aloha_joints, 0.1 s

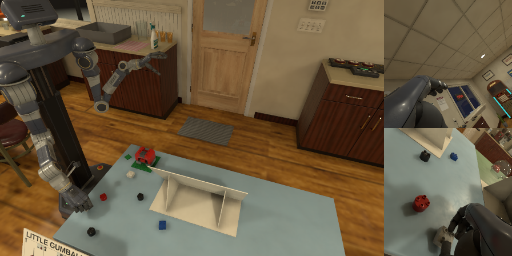R joints 21 -5 14 97 20 -59 -32, 398 -360 15, 0 0 -100, 99 -13 0, 8, tips 18 30 106, 18 64 107, 6 43 74, -10 40 66, -21 39 60. L joints 24 6 17 130 43 -39 -31, 467 389 448, 89 24 -37, -36 -9 -93, 96, tips 15 12 123, 21 -106 124, 4 -106 125, -13 -107 122, -28 -104 102. Torso joints 590. Base. Camera 1049 -747 955, -25 75 -61, 94 33 3
[0.419, 0.112, 0.302, 2.274, 0.758, -0.683, -0.545, 1.00, 0.015, 0.012, 0.123, 0.021, -0.106, 0.124, 0.004, -0.106, 0.125, -0.013, -0.107, 0.122, -0.028, -0.104, 0.102, 0.364, -0.092, 0.250, 1.690, 0.351, -1.037, -0.566, 0.09, 0.018, 0.030, 0.106, 0.018, 0.064, 0.107, 0.006, 0.043, 0.074, -0.010, 0.040, 0.066, -0.021, 0.039, 0.060, 0.590, 0.000, 0.000, 0.000]

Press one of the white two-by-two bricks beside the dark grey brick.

[0.419, 0.112, 0.302, 2.274, 0.758, -0.683, -0.545, 1.00, 0.015, 0.012, 0.123, 0.021, -0.106, 0.124, 0.004, -0.106, 0.125, -0.013, -0.107, 0.122, -0.028, -0.104, 0.102, 0.364, -0.092, 0.250, 1.689, 0.351, -1.037, -0.566, 0.00, 0.018, 0.036, 0.104, 0.019, 0.056, 0.105, 0.006, 0.043, 0.071, -0.010, 0.040, 0.063, -0.020, 0.039, 0.057, 0.590, 0.000, 0.000, 0.000]
